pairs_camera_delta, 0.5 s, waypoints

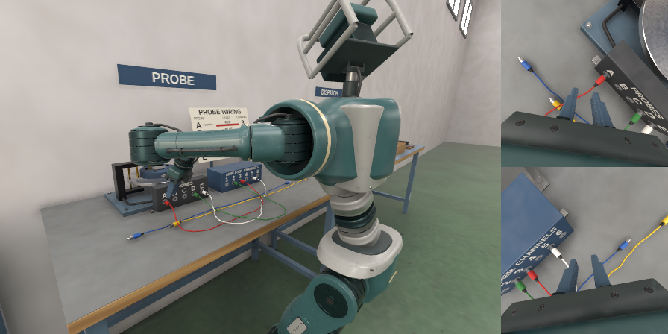R 109 -5 1267, -10 78 62, 97 -6 22, 26. L -303 99 901, -43 84 33, 20 -27 94, 26. Base. Camera 436, 1 -97 -26

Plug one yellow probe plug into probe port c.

R: position x=+125 y=-19 z=+64 rotation rx=+0.2 ry=+32.1 rz=+8.4 | L: position x=+30 y=+8 z=-45 rotation rx=+0.3 ry=-29.5 rz=-9.1 | base forward=+0 left=+0 turn_left=+0.0
